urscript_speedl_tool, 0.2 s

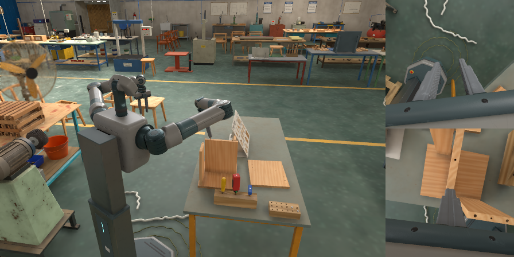R 115 891 1713, 26 96 -3, -15 0 -99, 0. L -401 804 1976, 0 100 0, 81 0 59, 42. Base. Camera 1220, -1 44 90, 100 1 0

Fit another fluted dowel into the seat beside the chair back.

speedl(in_tool([-0.018, 0.004, 0.058, 0.00, 0.00, 0.00]), a=5) # right
rq_move(255) # right
speedl(in_tool([-0.001, -0.006, -0.003, 0.00, 0.00, 0.00]), a=5) # left
rq_move(172) # left
set_base([0.000, 0.000, 0.00])
